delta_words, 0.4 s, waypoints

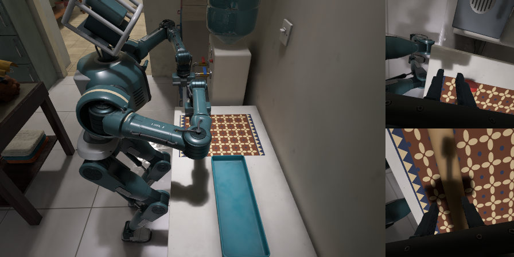R 23 686 806, 0 100 0, 100 0 3, 44. L -43 660 1024, 1 100 0, 100 -1 4, 24. Base. Camera 752, 0 66 76, 100 0 0

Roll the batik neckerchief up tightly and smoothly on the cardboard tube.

R left 36 down 5 near 58 tipaway 0 close 12 L left 2 down 20 near 38 tipaway 0 B500500500
